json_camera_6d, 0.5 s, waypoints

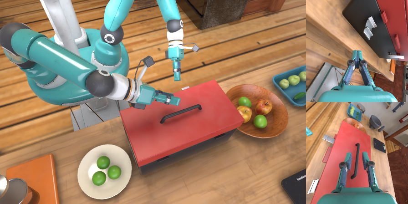R 60 -10 649, 85 16 50, 43 33 -84, 30. L 111 -110 924, 6 99 10, -48 12 -87, 0. Camera 1669, 0 -56 -83
{"right": {"position": [0.060, -0.010, 0.649], "rotation": [0.302, -0.931, -0.208, 0.429, 0.327, -0.842], "gripper": 0.030}, "left": {"position": [0.111, -0.110, 0.924], "rotation": [0.876, -0.008, -0.483, -0.479, 0.115, -0.870], "gripper": 0.000}}

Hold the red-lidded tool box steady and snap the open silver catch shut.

{"right": {"position": [0.077, -0.001, 0.657], "rotation": [0.303, -0.908, -0.290, 0.331, 0.385, -0.861], "gripper": 0.030}, "left": {"position": [0.121, -0.092, 0.930], "rotation": [0.896, -0.079, -0.437, -0.433, 0.066, -0.899], "gripper": 0.000}}
